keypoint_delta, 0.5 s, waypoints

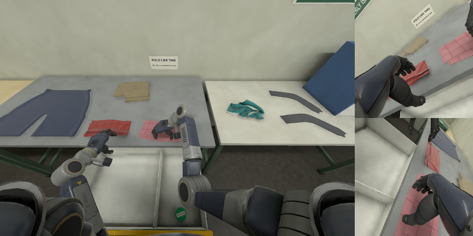R -80 598 354, -1 100 -1, -100 -1 9, 72, tips 15 3 124, 21 90 126, 4 91 125, -13 91 122, -28 91 109. L -339 558 298, 1 92 38, 1 38 -92, 69, tips 15 -5 124, 21 -89 125, 4 -89 125, -13 -90 121, -27 -92 108. Base. Head 0 50. Camera 1493, 0 77 64, 100 0 0

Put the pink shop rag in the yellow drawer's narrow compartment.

R482513573495501500504500504t500500500i500500500m500500500r500500500l500502500 L500500500500502496500498504t500500500i500500500m500500500r500501500l500500500 B500500500
